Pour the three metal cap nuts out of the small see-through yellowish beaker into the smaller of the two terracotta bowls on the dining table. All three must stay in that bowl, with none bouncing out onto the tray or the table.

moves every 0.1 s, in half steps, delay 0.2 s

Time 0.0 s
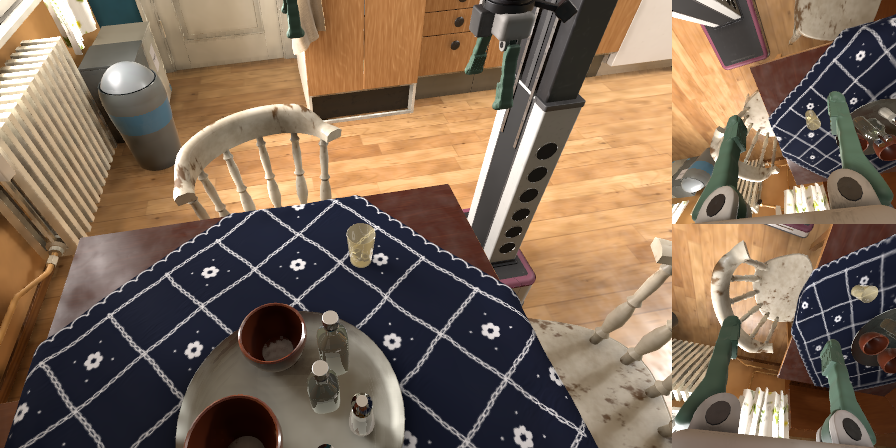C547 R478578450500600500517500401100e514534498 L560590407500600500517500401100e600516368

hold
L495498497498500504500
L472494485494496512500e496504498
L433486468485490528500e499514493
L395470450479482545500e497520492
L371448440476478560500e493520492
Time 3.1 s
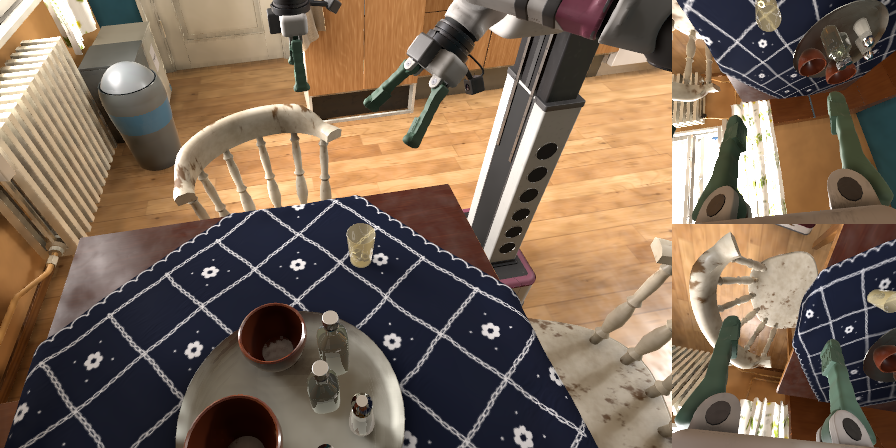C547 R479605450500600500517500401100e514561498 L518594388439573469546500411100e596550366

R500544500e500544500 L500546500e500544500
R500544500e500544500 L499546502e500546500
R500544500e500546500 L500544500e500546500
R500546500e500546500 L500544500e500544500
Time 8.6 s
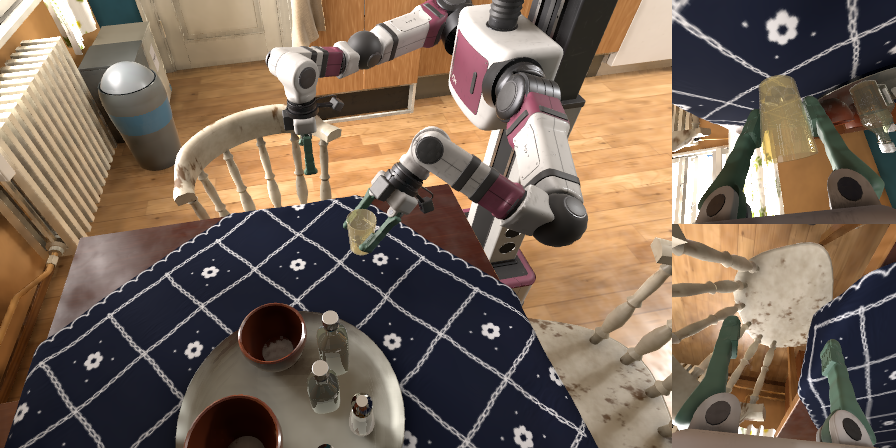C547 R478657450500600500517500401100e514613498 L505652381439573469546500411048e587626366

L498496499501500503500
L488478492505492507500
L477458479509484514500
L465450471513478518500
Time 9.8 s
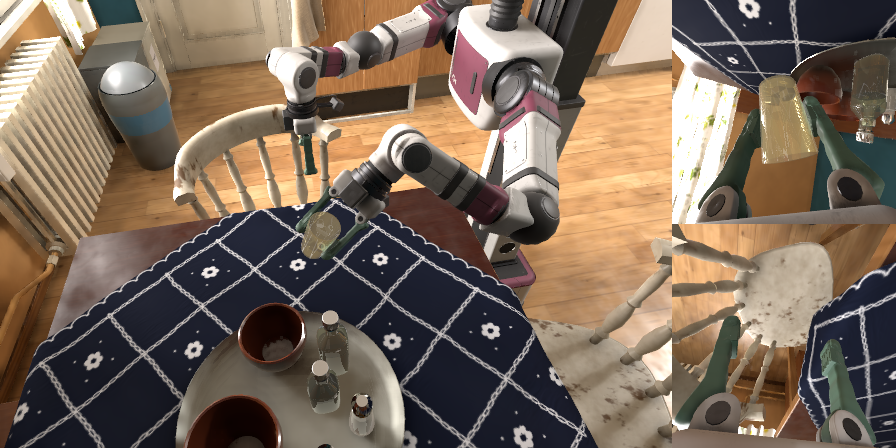C547 R478657450500600500517500401100e514614498 L485635364430560463567540437048e576626368

L440504451518478525500
L442508452518480525500
L442512455520480526500
L446514456520480526500
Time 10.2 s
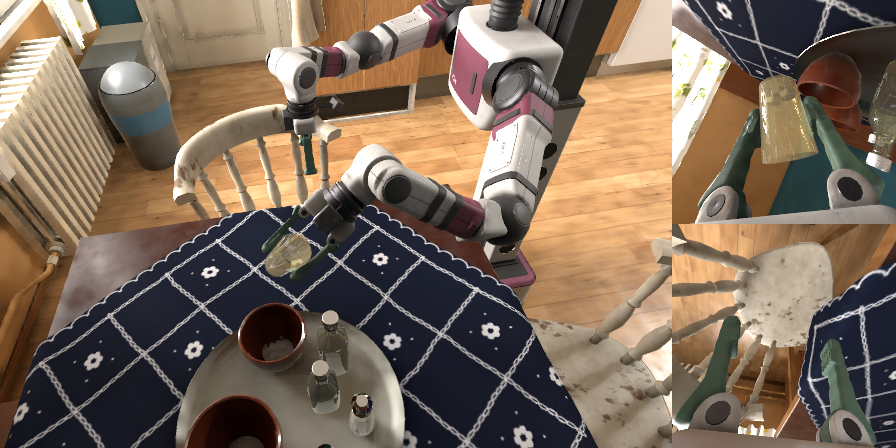C547 R478657450500600500517500401100e514614498 L471635353426554460567560456048e567631371

L450512458520482526500
L455510461520482526500
L458508463520482526500
L463504467522484527500
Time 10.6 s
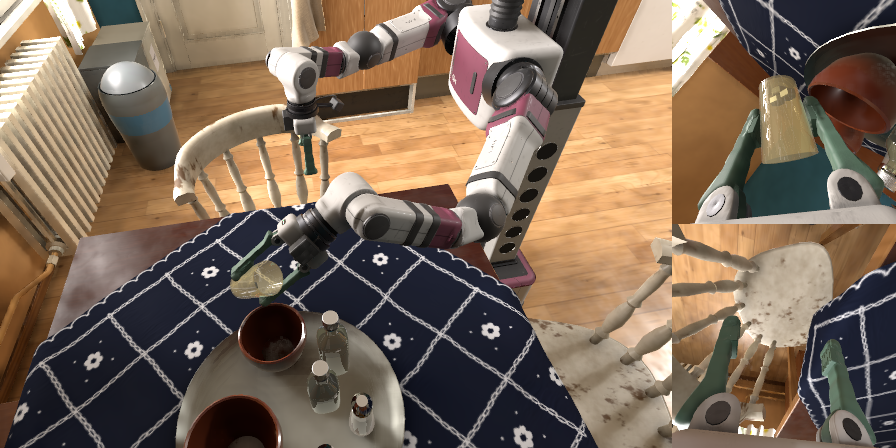C547 R478657450500600500517500401100e514614498 L461638345423547458560575474048e559633376

L470502471523484525500
L481498476519486524500
L488496485517488520500
L493498492510492512500
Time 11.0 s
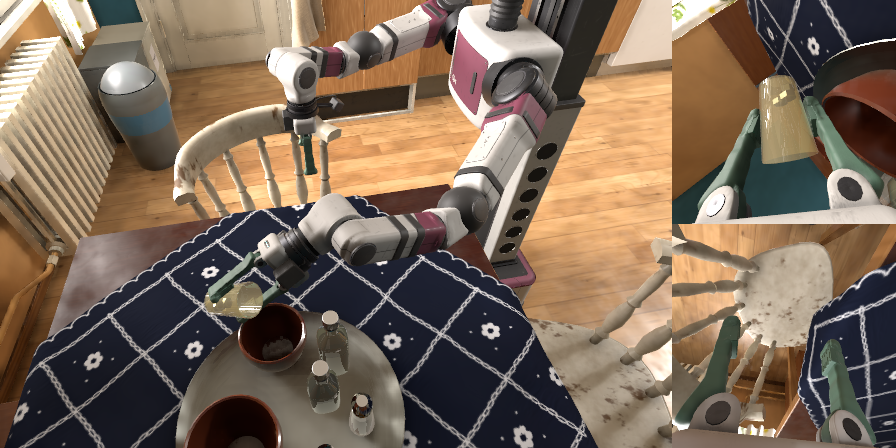C547 R478657450500600500517500401100e514613498 L452639336420539455545589497048e552632379

hold
hold
L502498501
L502498501501500503500
L501496498509496509500
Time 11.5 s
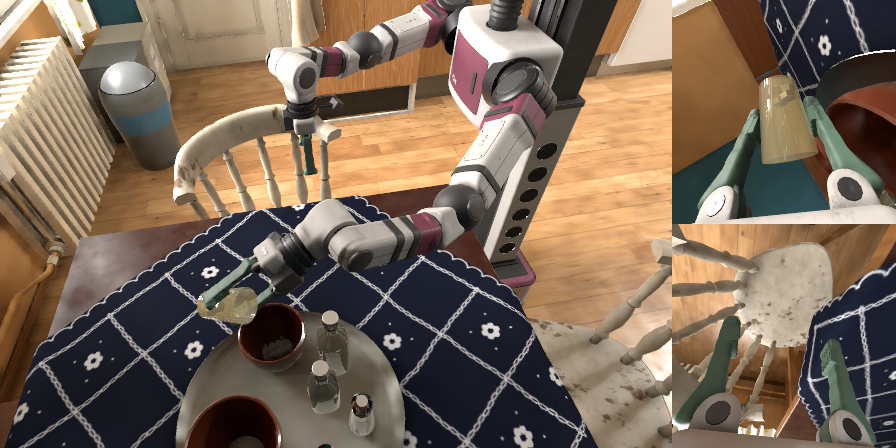C547 R478657450500600500517500401100e514613498 L451639335419536453538592505048e551632380

L500494496514492516500
L503494495520490522500
L508494497523488525500
L511494497523488525500
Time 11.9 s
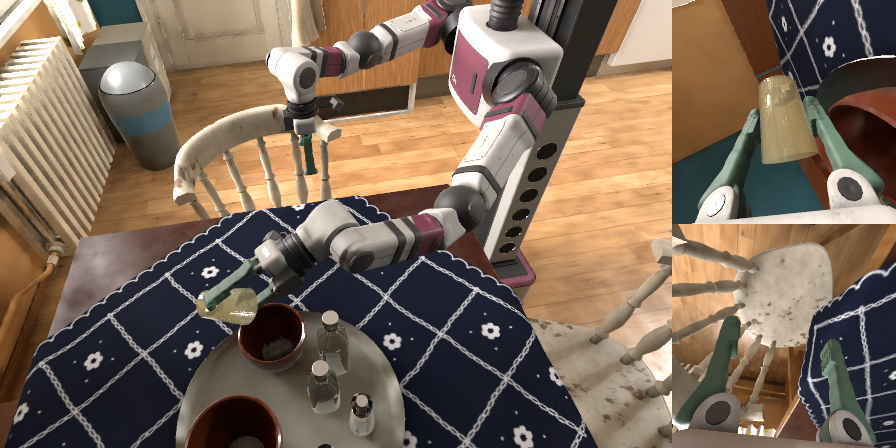C547 R478657450500600500517500401100e514613498 L451639334418533453532594511048e551633380

L511494497523490525500
L509496496523490525500
L507498495523490525500
L506500497523492525500
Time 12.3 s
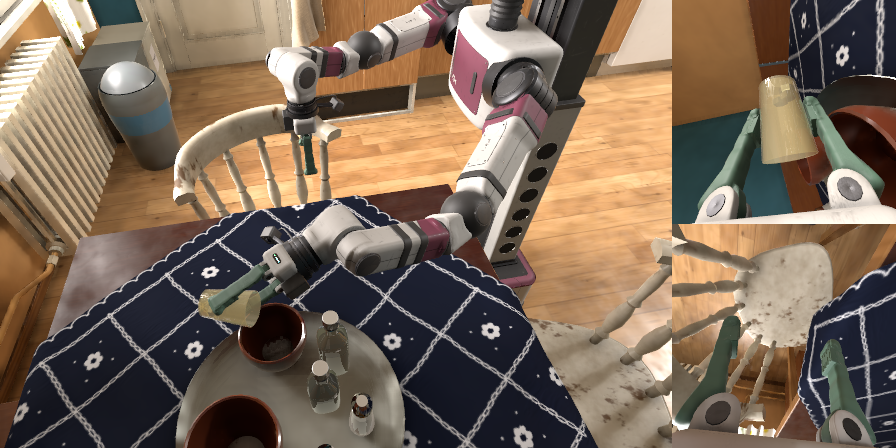C547 R478657450500600500517500401100e514613498 L453637333417526451512595530048e554635379

L506498497523492525500
L507498495521494524500
L507498495520494522500
L506498497519494521500
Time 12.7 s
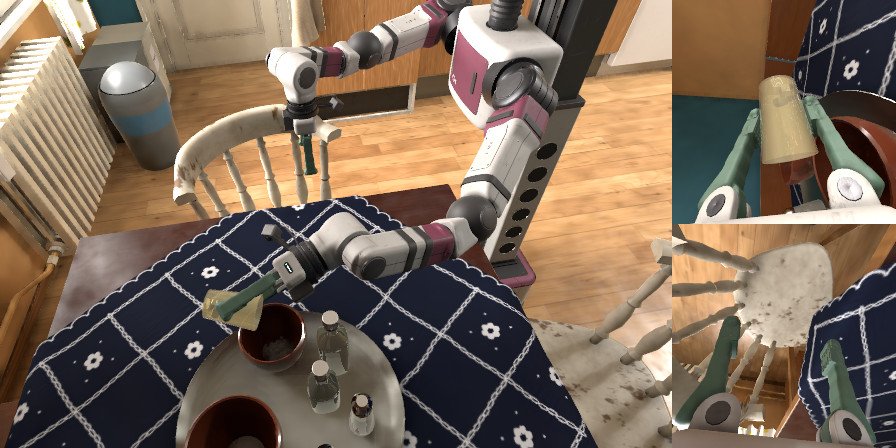C547 R478657450500600500517500401100e514613498 L454637332416519449491588546048e557637378

L506496497517496520500
L506498497517496520500
L508498497519496521500
L508496497519496519500
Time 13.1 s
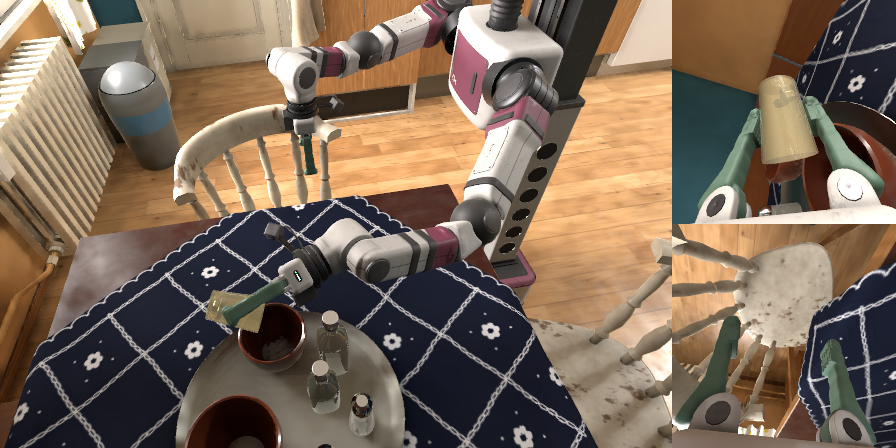C547 R478657450500600500517500401100e514613498 L455637331415512448476578558048e559639378

L506494497518498518500
L506496497516498517500
L506496497514498516500
hold
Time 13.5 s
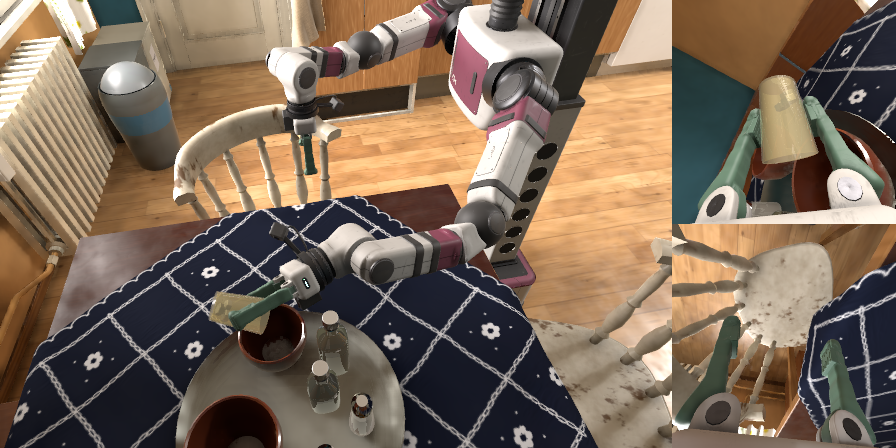C547 R478657450500600500517500401100e514613498 L457636331415507447464565567048e561640377

hold
L500500500500500500500
hold
hold
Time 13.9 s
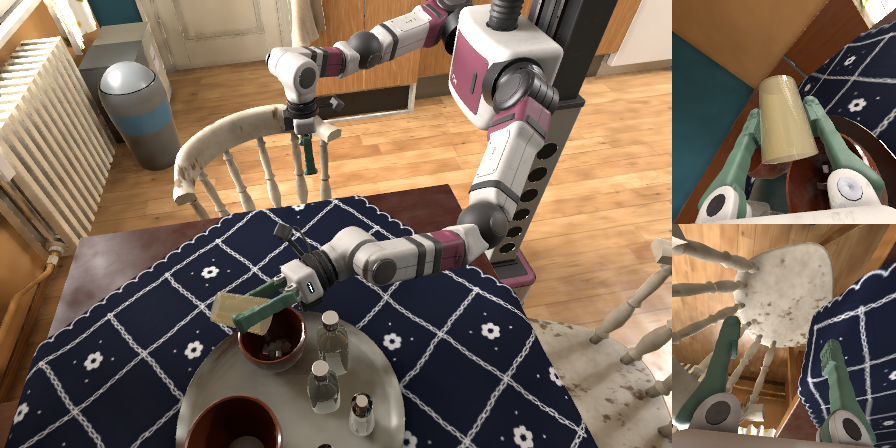C547 R478657450500600500517500401100e514613498 L458636330415504447459557571048e562640377

hold
hold
hold
L498502504491500491500
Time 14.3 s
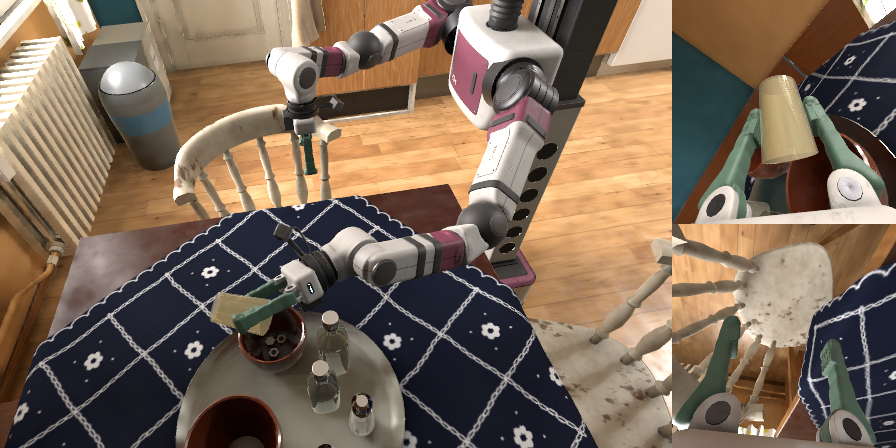C547 R478657450500600500517500401100e514613498 L458636330415504447459557571048e562640377

L494504503482502482500
L491502504479504476500
L490502506478504473500
L492504507476504472500
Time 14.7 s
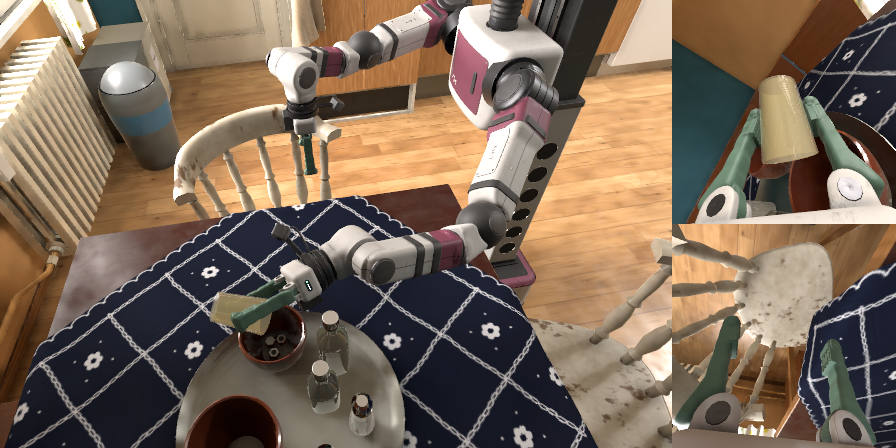C547 R478657450500600500517500401100e514613498 L457636330415506447463564567048e561640377

L492502507475506474500
L492502507475506474500
L492502507475506474500
L492500507475508474500
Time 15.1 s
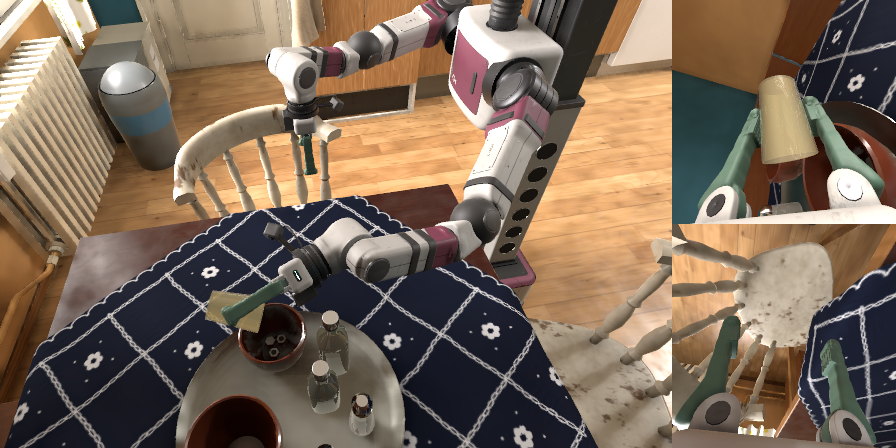C547 R478657450500600500517500401100e514613498 L455637332416514448480581555048e558638378

L493500505476510472500
L495500506476510472500
L495502506475510474500
L495502506477510475500
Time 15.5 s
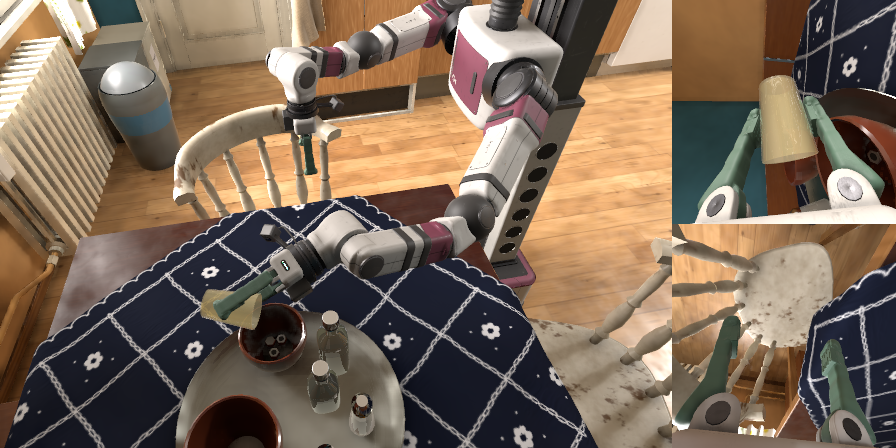C547 R478657450500600500517500401100e514613498 L453637333416522450501592539048e556636379

L496502507477510475500
L496502507475512474500
L499504506477512475500
L503504511477512475500
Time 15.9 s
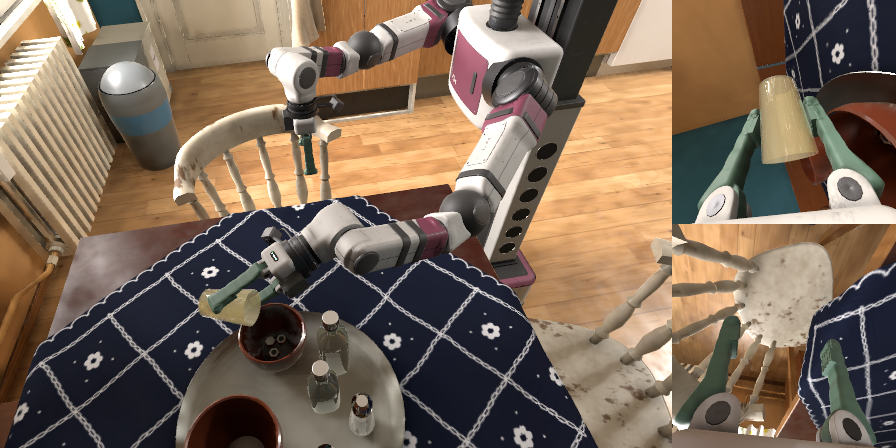C547 R478657450500600500517500401100e514613498 L452638334418530452522595521048e553634379

L511502514477514475500
L519500521477516475500
L525500526477516475500
L532498530479516476500
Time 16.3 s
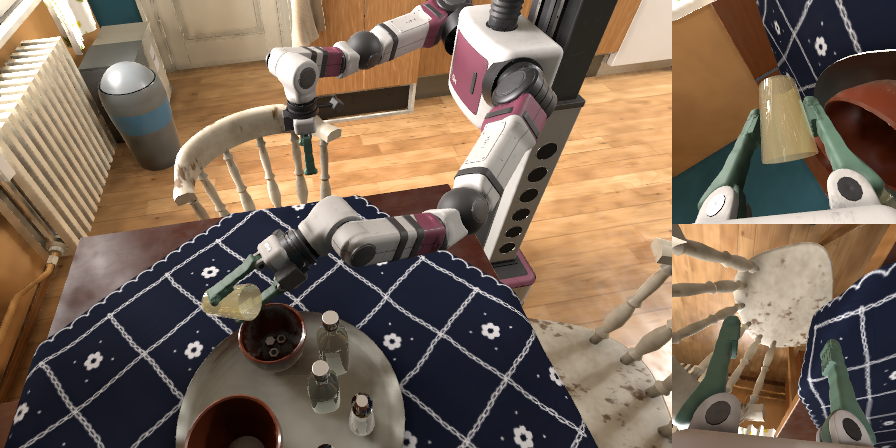C547 R478657450500600500517500401100e514613498 L453639337420538454542591501048e553633379

L537492533479516476500
L543490538479516476500
L547488540479518476500
L550486542480518474500
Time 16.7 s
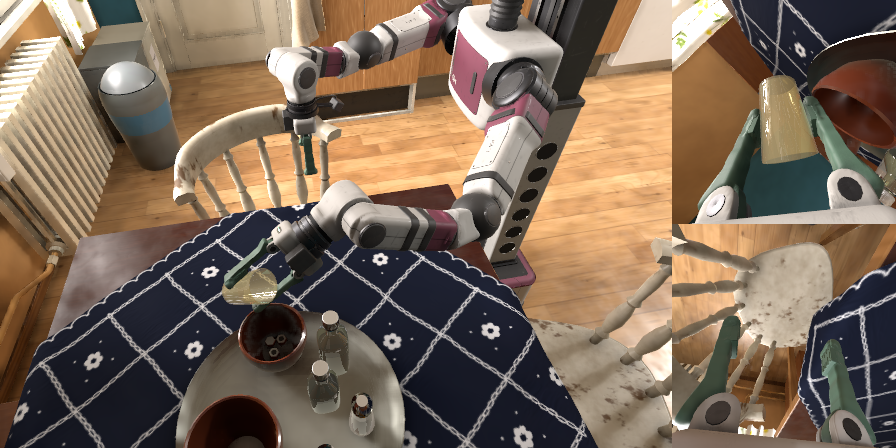C547 R478657450500600500517500401100e514613498 L459638343422545456557580480048e558634376

L553486545482518475500
L557488547481520476500
L557490547481520476500
L557496547481522476500
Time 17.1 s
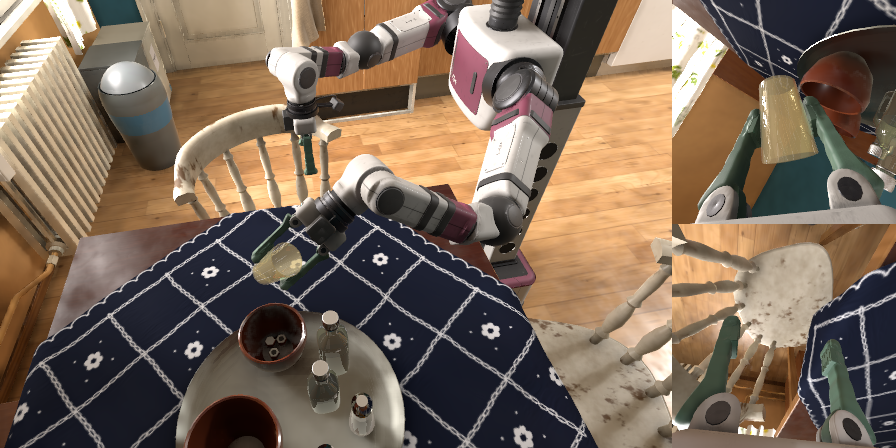C547 R478657450500600500517500401100e514613498 L470636352425552459566563460048e566632372

L558502548482522475500
L558506548483522476500
L557512547482522477500
L554522544482522477500
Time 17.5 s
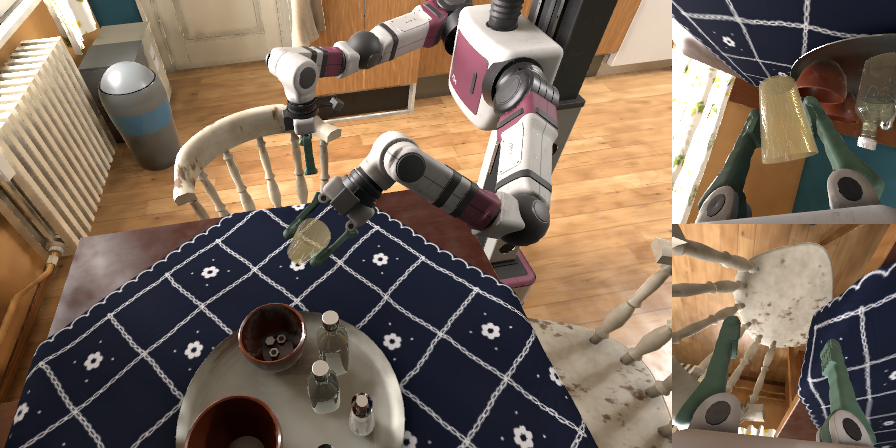C547 R478657450500600500517500401100e514613498 L483635362429559462568543441048e574627368

L552530543483524476500
L550538544483524476500
L546544542484524478500
L542552537484524478500
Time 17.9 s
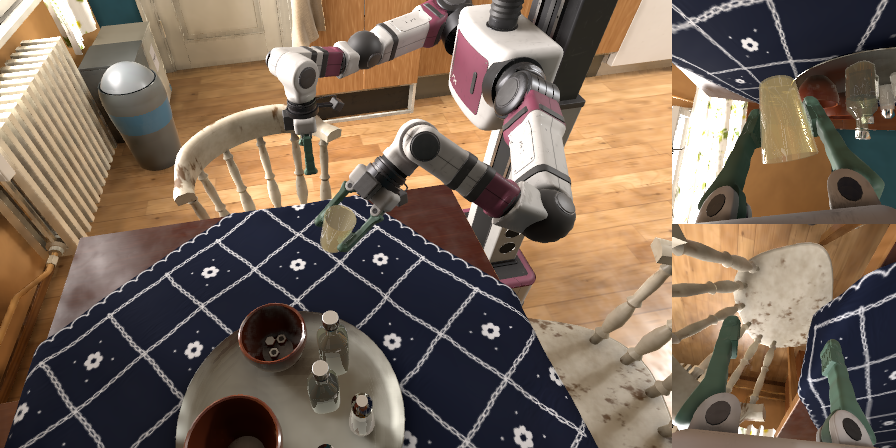C547 R478657450500600500517500401100e514613498 L494638371432564464563525427048e582623366

L537558533486524479500
L521562520492516485500
L508560506
L502550501
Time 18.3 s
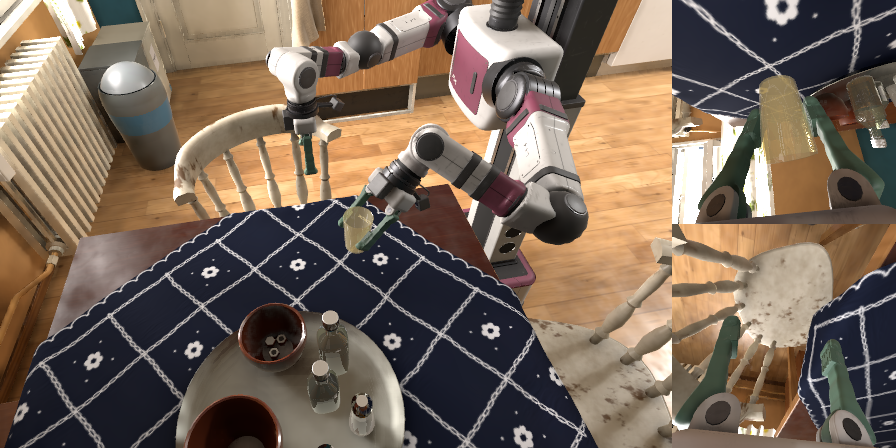C547 R478657450500600500517500401100e514613498 L504650381438571468549503413048e587625366

L500536500
L499516502
L500504500
hold
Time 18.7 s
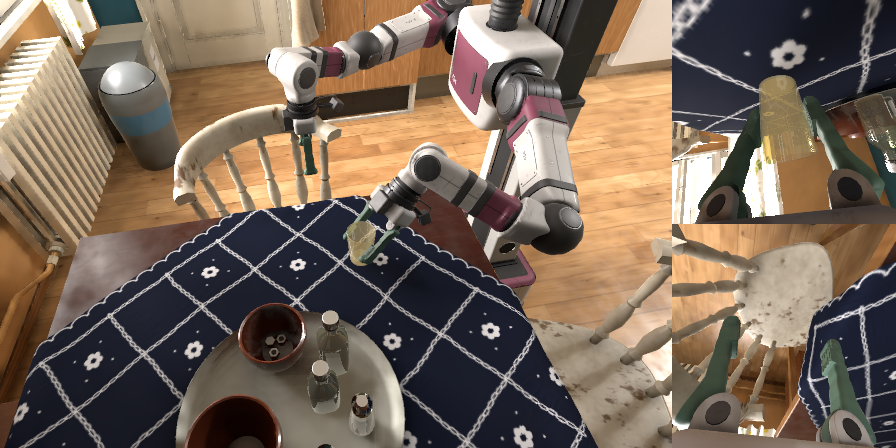C547 R478657450500600500517500401100e514613498 L505661381439573469547501412048e588633367

hold
L500500500500500500540
L500500500500500500540
L499498502500500500540
L499498502500500500540
L500500500500500500540
L502500501500500500540
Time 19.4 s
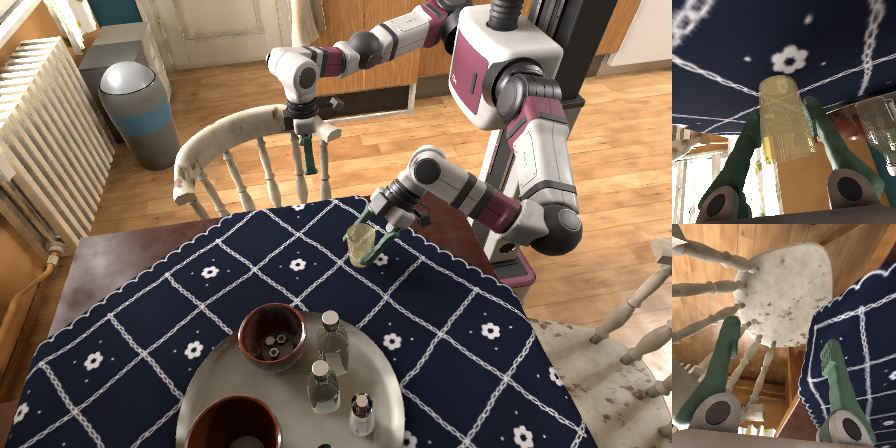C547 R478657450500600500517500401100e514613498 L505662381439573469547501412048e588634368

L502500501500500500540
hold
hold
hold
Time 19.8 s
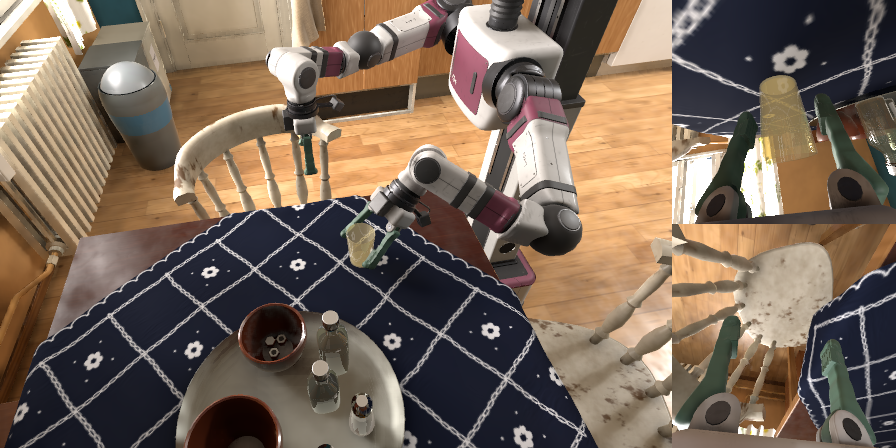C547 R478657450500600500517500401100e514613498 L505662381439573469547501412077e588634368

hold
hold
L507488504
L520470510
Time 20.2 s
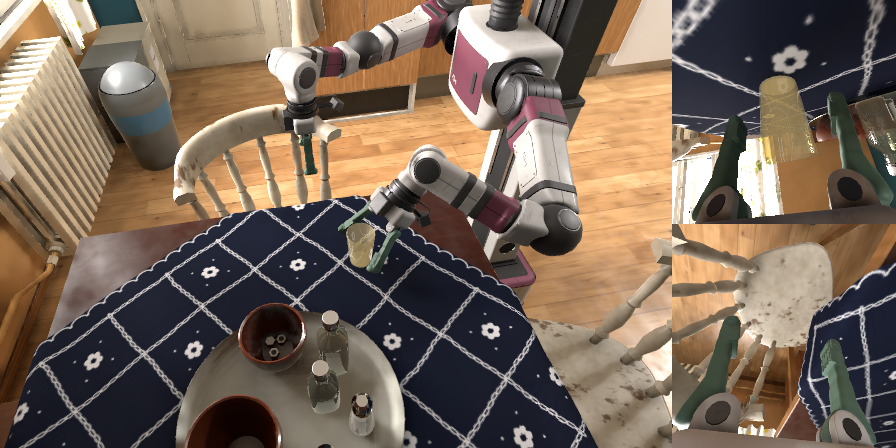C547 R478657450500600500517500401100e514613498 L505662381439573469547501412100e588634368

L530450516
L536434518
L536424518
L530420516
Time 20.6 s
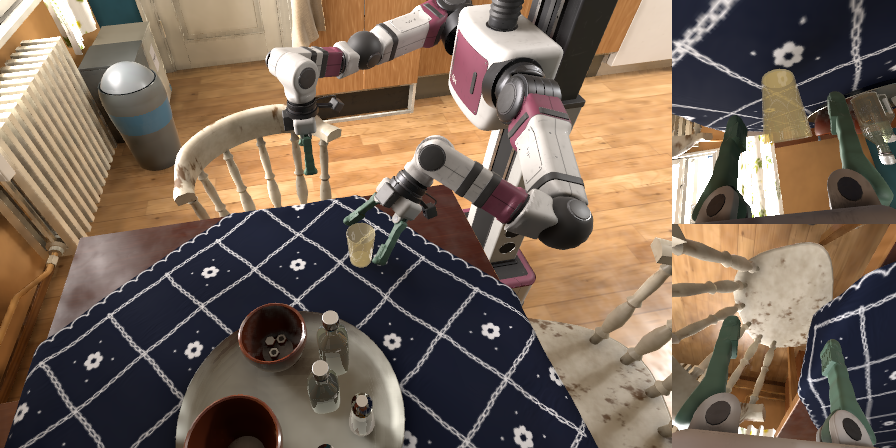C547 R478657450500600500517500401100e514613498 L509656383439573469547501412100e590625366

L524426515
L519434512
L511454506
L504480502
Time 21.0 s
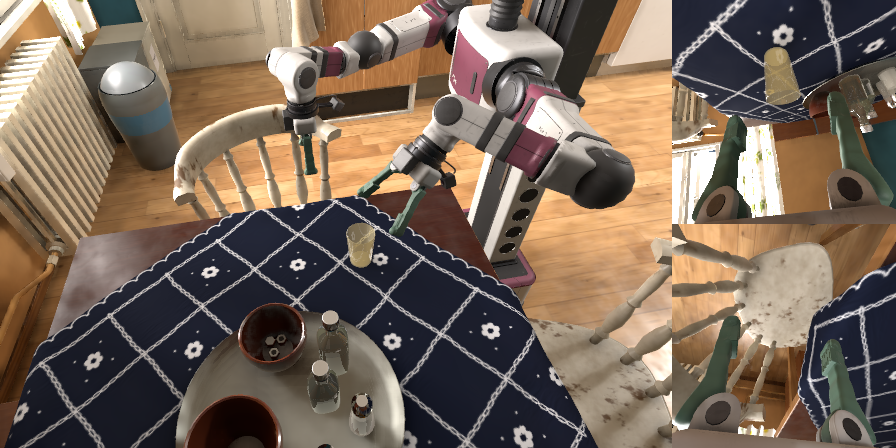C547 R478657450500600500517500401100e514613498 L516639387439573468547501412100e595601366

L500496500
hold
hold
hold
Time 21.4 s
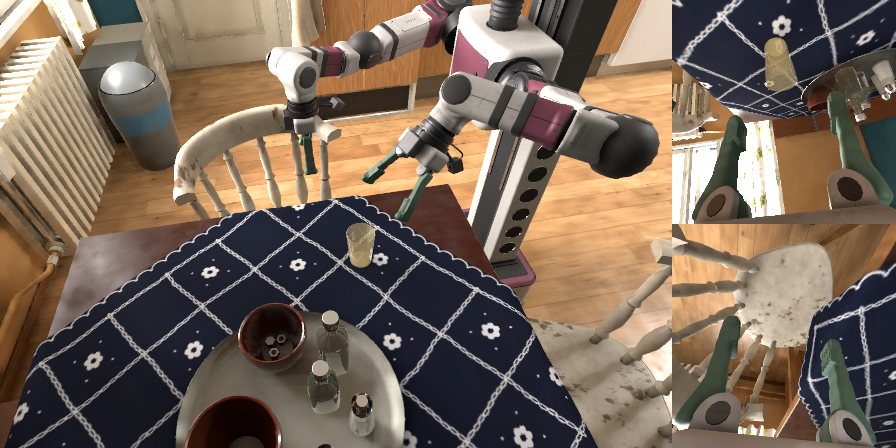C547 R478657450500600500517500401100e514613498 L517633388439573469547501412100e598591369

hold
hold
hold
hold
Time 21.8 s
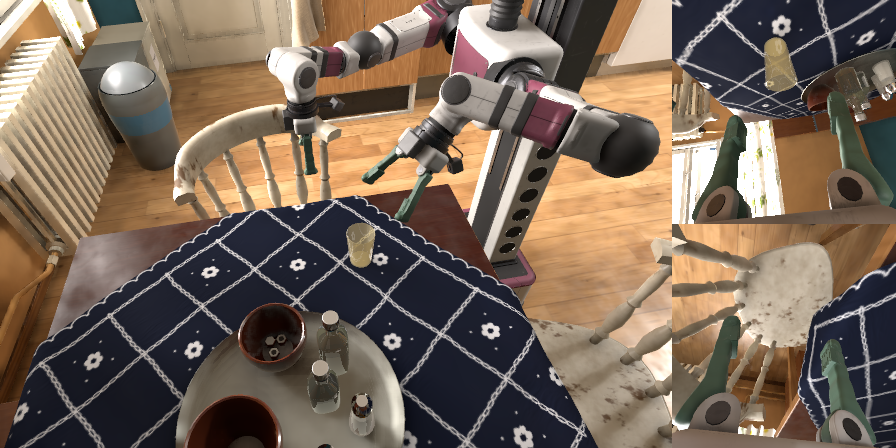C547 R478657450500600500517500401100e514613498 L517633388439573469547501412100e598591369

hold
hold
hold
hold
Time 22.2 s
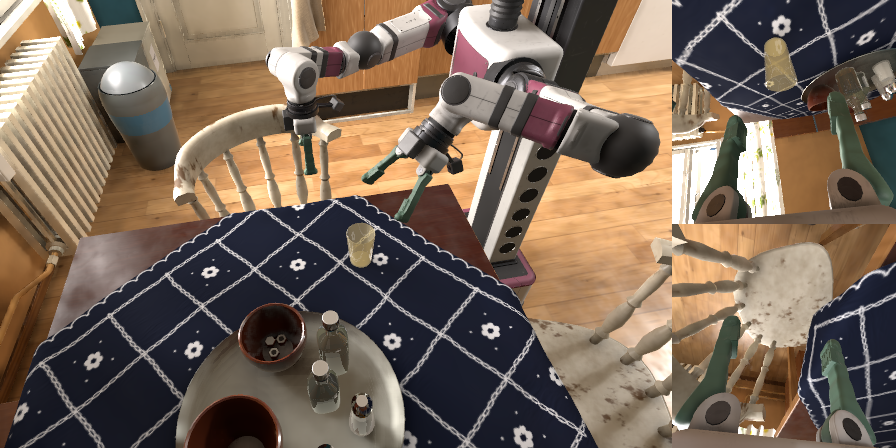C547 R478657450500600500517500401100e514613498 L517633388439573469547501412100e598591369

done
